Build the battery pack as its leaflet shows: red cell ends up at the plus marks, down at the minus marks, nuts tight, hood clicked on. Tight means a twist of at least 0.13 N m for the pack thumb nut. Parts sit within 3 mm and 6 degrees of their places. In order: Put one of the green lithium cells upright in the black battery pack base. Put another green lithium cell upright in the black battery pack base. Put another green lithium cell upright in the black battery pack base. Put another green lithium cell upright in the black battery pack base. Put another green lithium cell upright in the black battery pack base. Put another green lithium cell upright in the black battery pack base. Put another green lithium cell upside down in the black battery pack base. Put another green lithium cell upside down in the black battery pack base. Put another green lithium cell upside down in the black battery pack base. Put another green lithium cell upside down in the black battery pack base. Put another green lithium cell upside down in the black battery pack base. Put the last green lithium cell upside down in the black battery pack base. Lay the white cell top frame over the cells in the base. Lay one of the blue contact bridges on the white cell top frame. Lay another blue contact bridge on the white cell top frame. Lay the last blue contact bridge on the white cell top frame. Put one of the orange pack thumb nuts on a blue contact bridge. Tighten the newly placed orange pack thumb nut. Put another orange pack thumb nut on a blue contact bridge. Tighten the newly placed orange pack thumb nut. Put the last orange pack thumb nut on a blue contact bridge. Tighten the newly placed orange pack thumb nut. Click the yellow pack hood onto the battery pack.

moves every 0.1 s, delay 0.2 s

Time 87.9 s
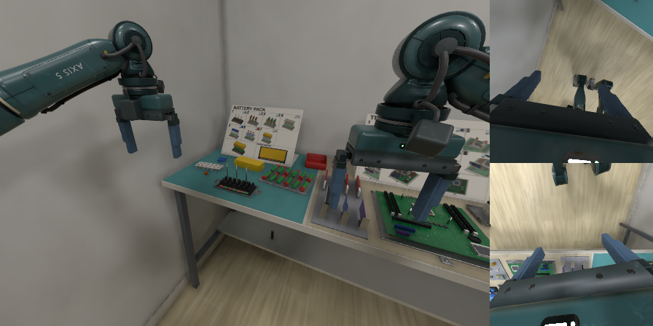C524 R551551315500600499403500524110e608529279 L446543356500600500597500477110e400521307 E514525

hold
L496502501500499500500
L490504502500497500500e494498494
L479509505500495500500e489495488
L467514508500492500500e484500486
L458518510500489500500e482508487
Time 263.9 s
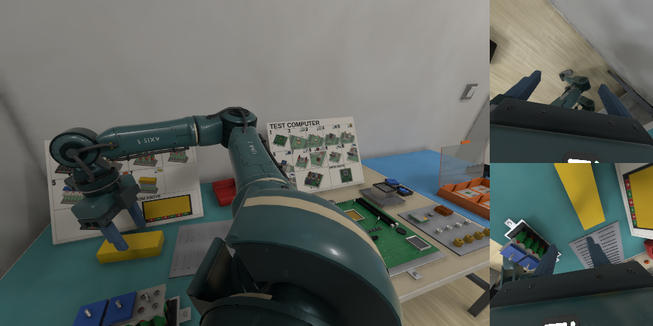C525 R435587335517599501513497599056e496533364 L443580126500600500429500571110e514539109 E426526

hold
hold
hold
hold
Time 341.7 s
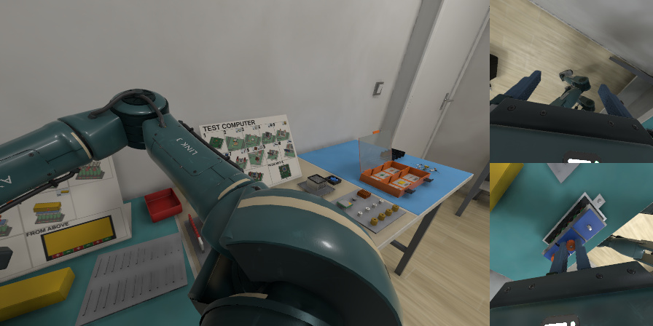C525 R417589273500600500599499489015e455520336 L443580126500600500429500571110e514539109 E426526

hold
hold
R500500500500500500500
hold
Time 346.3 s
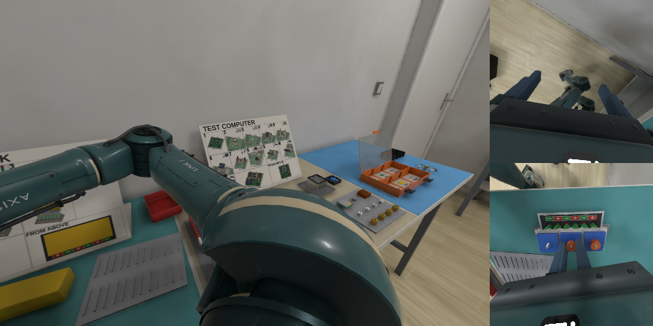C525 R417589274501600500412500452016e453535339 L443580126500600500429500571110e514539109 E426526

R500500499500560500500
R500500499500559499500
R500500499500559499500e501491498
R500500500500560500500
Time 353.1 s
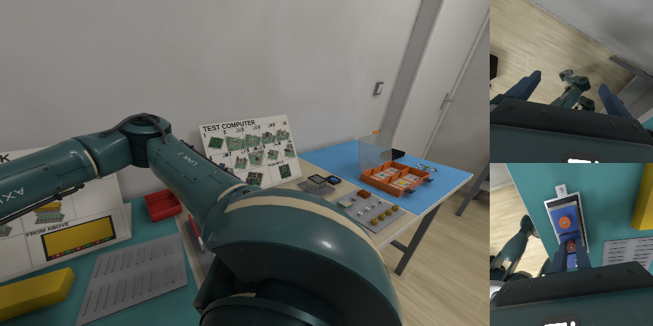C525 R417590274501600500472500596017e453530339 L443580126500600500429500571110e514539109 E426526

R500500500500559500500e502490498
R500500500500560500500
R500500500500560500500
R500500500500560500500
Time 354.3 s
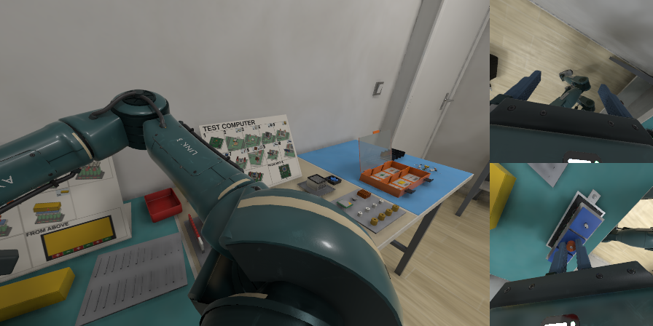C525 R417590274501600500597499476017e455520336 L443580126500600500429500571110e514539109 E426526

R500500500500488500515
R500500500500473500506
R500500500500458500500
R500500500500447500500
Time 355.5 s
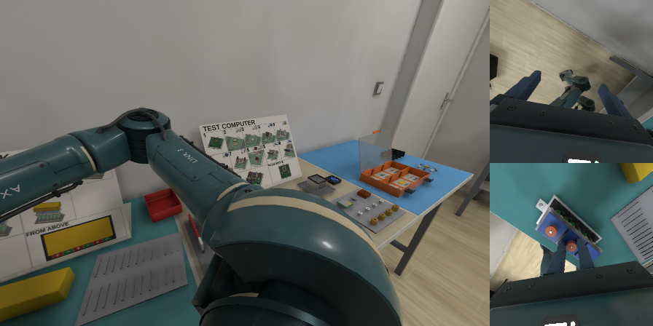C525 R417590274501600500501500600023e453528338 L443580126500600500429500571110e514539109 E426526

R500500500500440500500
R500500500500440500500
R500500500500440500500e500505502
R500500500499440500500
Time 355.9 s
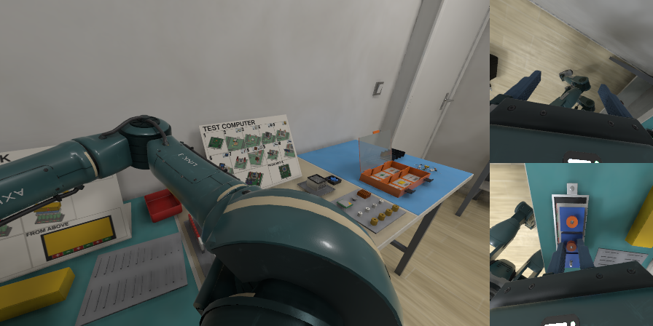C525 R417590273501600500417501555023e453533339 L443580126500600500429500571110e514539109 E426526

R500501500500440500500
R500501500500440500500
R500500500500440500500e500503501
R500500500500440500500
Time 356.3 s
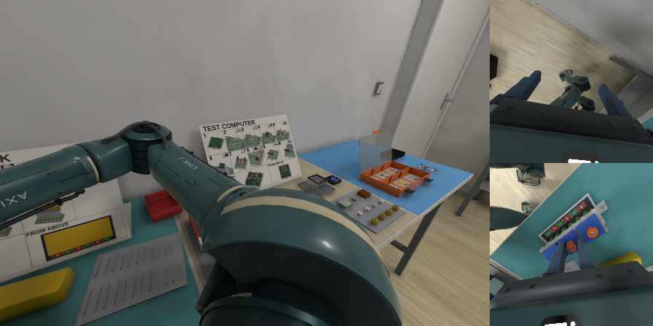C525 R417590274501600500405501469023e452535339 L443580126500600500429500571110e514539109 E426526

R500499500500440500500
R500500500500440500500
R500500500500440500500
R500500500500440500500
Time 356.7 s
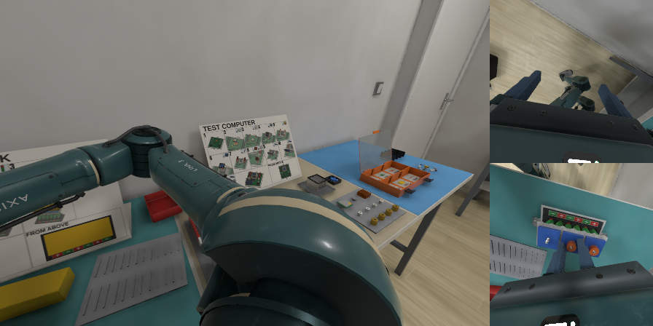C525 R417590274501600500464500407023e452537339 L443580126500600500429500571110e514539109 E426526

R500500500500440500500e500504501
R500500500500442500500
R500500500500452500500
R500500500500468500490
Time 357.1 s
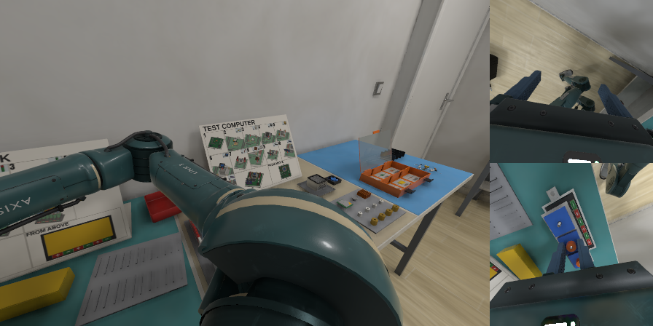C525 R417589274501600500549500413023e452540340 L443580126500600500429500571110e514539109 E426526

R500500500500494500500
R500500500500519500500
R500500500500540500500e501494500
R500501500500554500500
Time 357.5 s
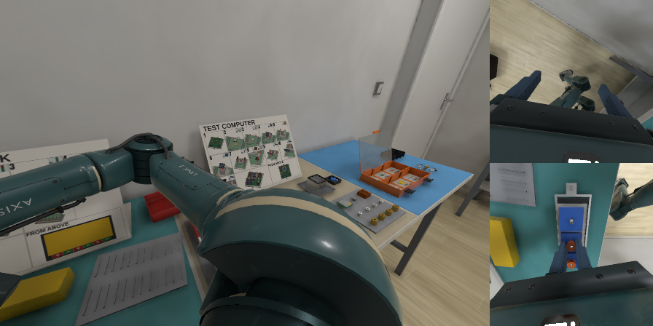C525 R417589274501600500561500421017e452540340 L443580126500600500429500571110e514539109 E426526

R500501500500559499495
R500501500500560499500
R500501500500560500500e501493500
R500501500500560500500
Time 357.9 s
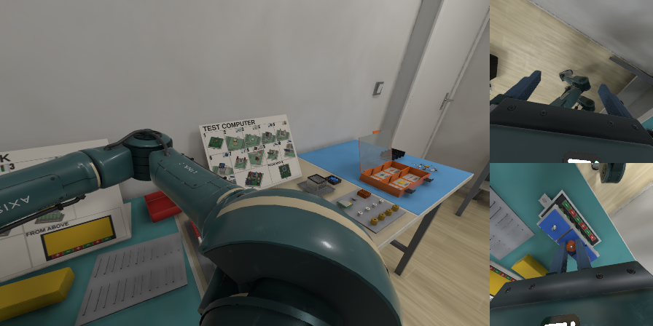C525 R417589274501600500482500402016e452538339 L443580126500600500429500571110e514539109 E426526

R500501500500560500500
R500501500500560500500
R500501500500560500500e501492499
R500501500500561500500
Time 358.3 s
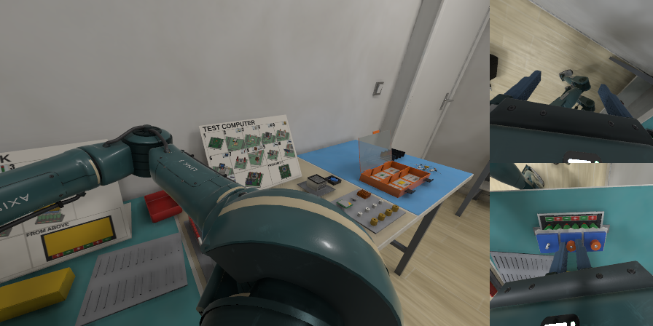C525 R417590274501600500412500452016e452536340 L443580126500600500429500571110e514539109 E426526

R500501500500560500500
R500501500500559499500
R500501500500559499500
R500501500500561500500e501491498
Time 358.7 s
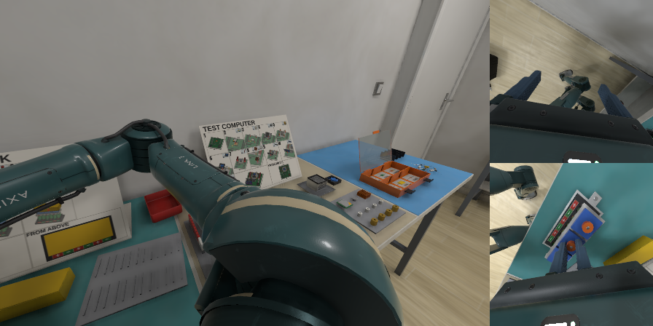C525 R417590274500600500404501528016e453534339 L443580126500600500429500571110e514539109 E426526

R500501500500561500500
R500501500500560500500
R500501500501559500500
R500501500500560499500e501490497
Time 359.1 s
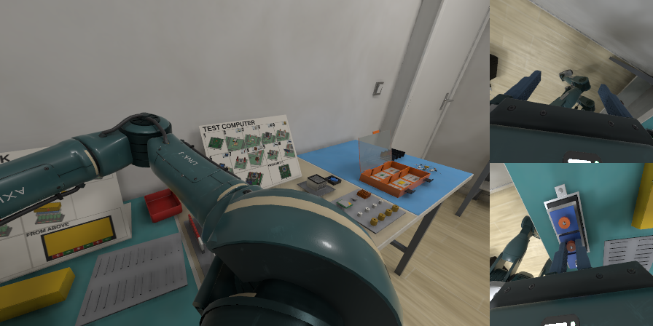C525 R417590274501600500462501592016e453531339 L443580126500600500429500571110e514539109 E426526

R500501500500560499500
R500501500501560500500
R500501500501560500500
R500501500500560500500
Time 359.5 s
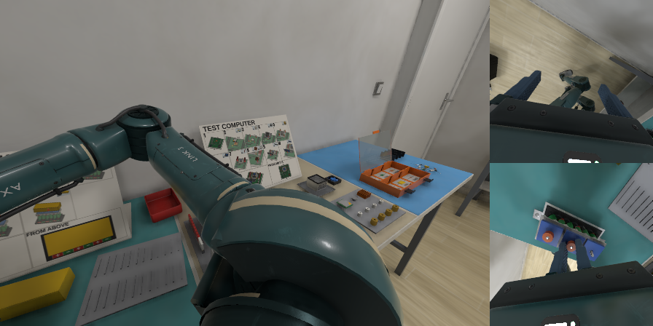C525 R417590274501600500548500588016e454527338 L443580126500600500429500571110e514539109 E426526

R500501500500559500500
R500501500500558500500e502489496
R500501500500548500500
R500501500500535499500
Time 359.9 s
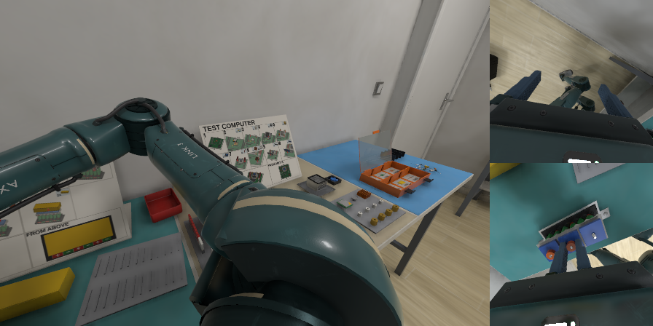C525 R417590274500600500600500508016e455522337 L443580126500600500429500571110e514539109 E426526

R500501500500518499500
R500501500500506500500
hold
hold
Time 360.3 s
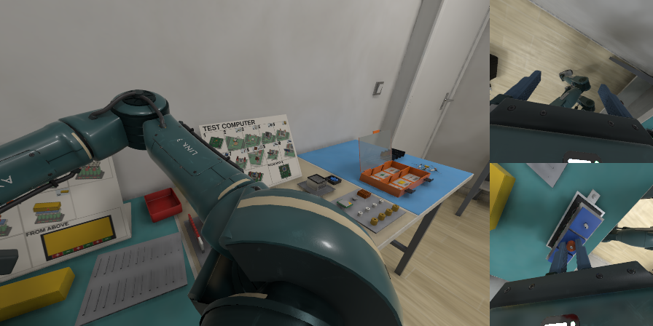C525 R417589274501600500597499475016e455520336 L443580126500600500429500571110e514539109 E426526

R500501500500487500515
R500501500500473500506
R500501500500457500500
R500499500500446500500
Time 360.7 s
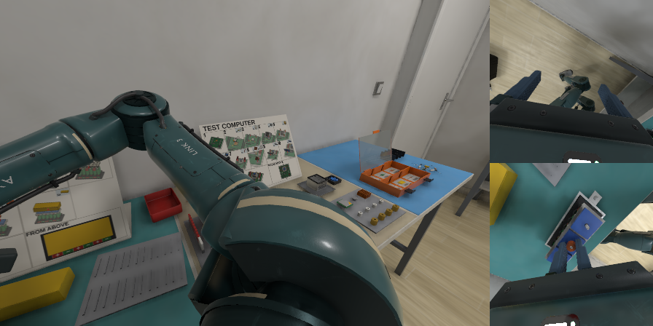C525 R417590274501600500600499493022e455522337 L443580126500600500429500571110e514539109 E426526

R500499500500441500500
R500500500500440500500e499507503
R500500500500439500500
R500500500500440500500
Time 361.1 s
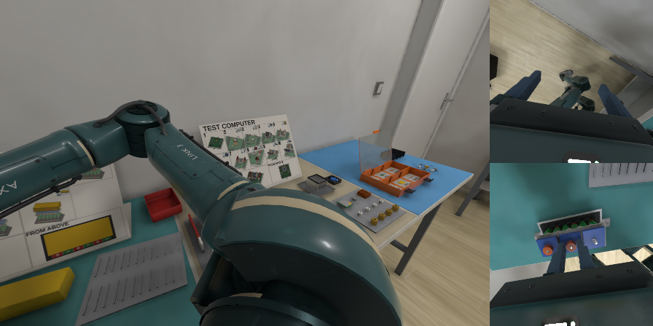C525 R417590274501600500572499570022e454526338 L443580126500600500429500571110e514539109 E426526

R500500500499440500500
R500500500499440500500
R500500500500440500500e499505501
R500500500500440500500
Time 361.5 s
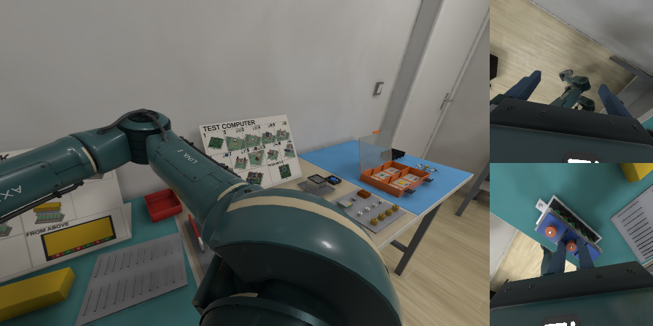C525 R417590274501600500502500600022e453529338 L443580126500600500429500571110e514539109 E426526

R500500500500441500500
R500501500499440500500
R500500500499439500500
R500500500500440500500e500503501
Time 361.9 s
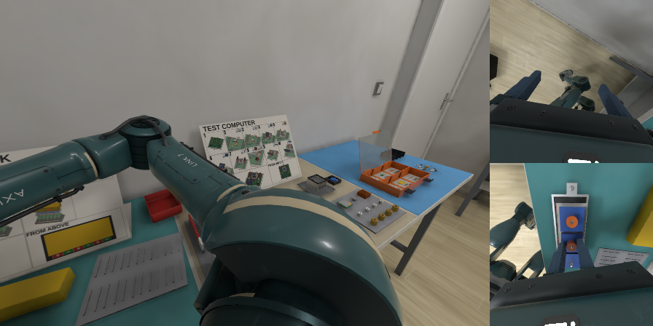C525 R417590274501600500423501564022e453532339 L443580126500600500429500571110e514539109 E426526

R500500500500440501500
R500500500500440500500
R500500500500440500500
R499500500500440500500
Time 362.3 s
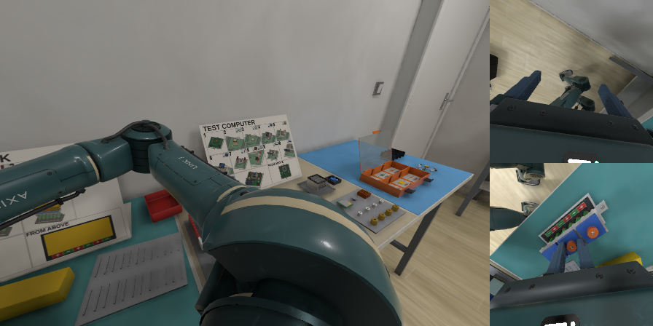C525 R417590274501600500405501469022e452535339 L443580126500600500429500571110e514539109 E426526

R500500500500440500500
R500500500500441500500e500503501
R500500500500440500500
R500500500500439500500
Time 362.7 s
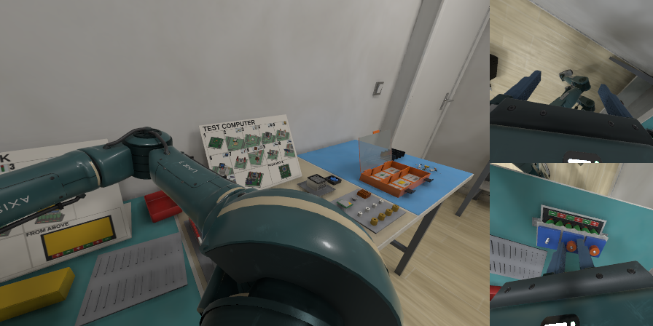C525 R417590274501600500463500407022e452538340 L443580126500600500429500571110e514539109 E426526

R500500500500440500500
R500500500500442500500
R500500500500453500500e500501500
R500501500500468500490
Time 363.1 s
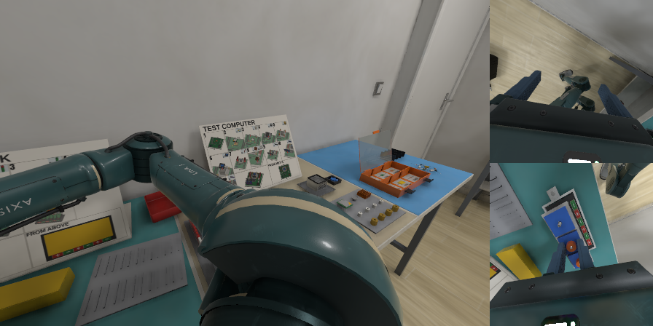C525 R417590274501600500549500413022e452540340 L443580126500600500429500571110e514539109 E426526

R500500500500494500500
R500500500500519500500
R500500500500540500500
R500500500500554500500
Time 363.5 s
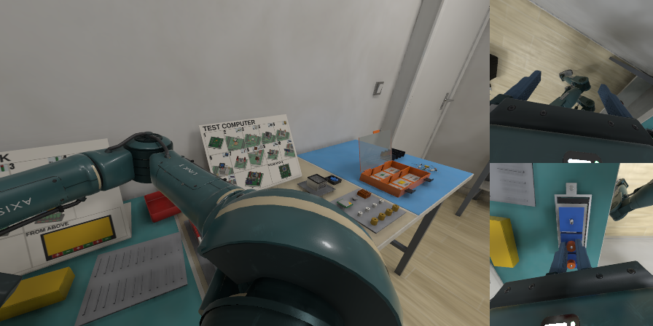C525 R417590274501600500566499425016e452540340 L443579126500600500429500571110e514539109 E426526

R500500500500559500496e501493500
R500500500500560499500
R500500500500560499500
R500500500500560500500
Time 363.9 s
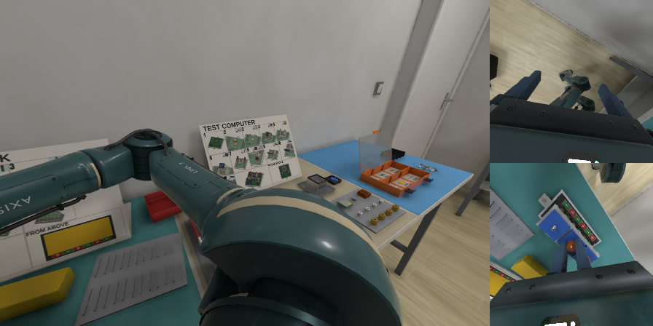C525 R417590274501600500482500402016e452538340 L443580126500600500429500571110e514539109 E426526

R500500500500560500500
R500500500500560500500e501492499
R500500500500560500500
R500500500500560500500
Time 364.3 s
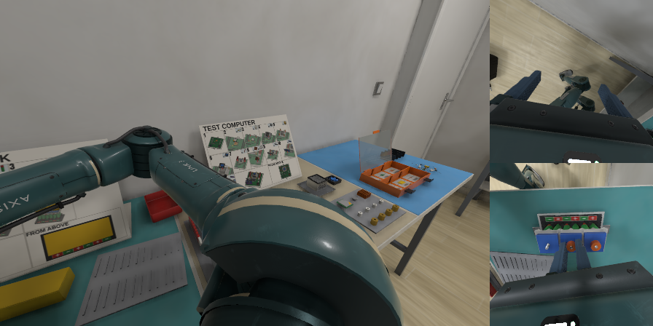C525 R417590274501600500412500452016e452536339 L443580126500600500429500571110e514539109 E426526

R500500500500561500500
R500500500500561500500e501492499
R500500500500560499500
R500500500500559499500
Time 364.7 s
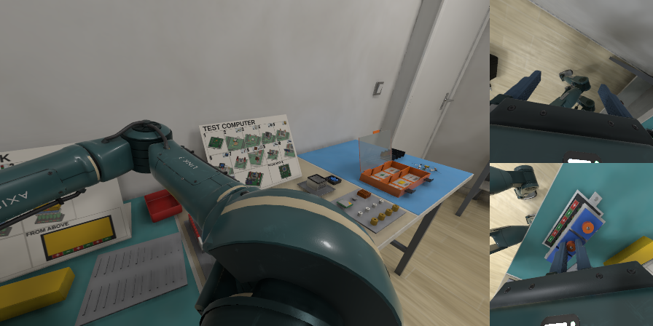C525 R417590274500600500404501528016e453534339 L443580126500600500429500571110e514539109 E426526

R500500500500560500500
R500500500500560500500e501491498
R500500500500560500500
R500500500500560500500
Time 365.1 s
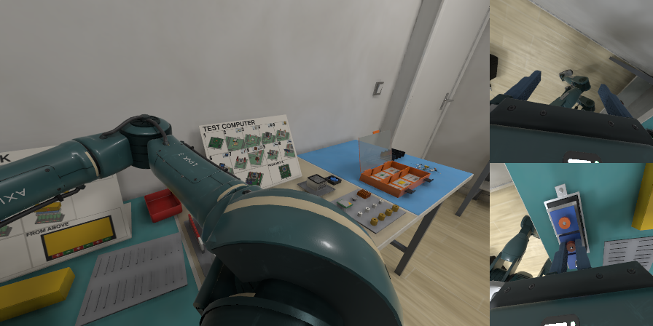C525 R417590274501600500472501596016e453530339 L443580126500600500429500571110e514539109 E426526

R500500500500561499500
R500500500500560499500e501490497
R500500500500560500500
R500500500501560500500
